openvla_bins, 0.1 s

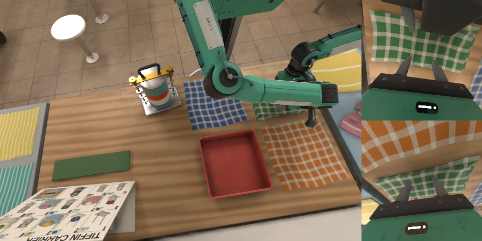R 503 -60 775, 4 12 99, -99 11 3, 59. L 494 -137 804, 8 57 82, -99 11 2, 58. Base. Camera 763, -6 -36 -93

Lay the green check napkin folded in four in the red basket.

128 129 130 128 128 128 137 128 129 129 128 128 128 135 128 128 128
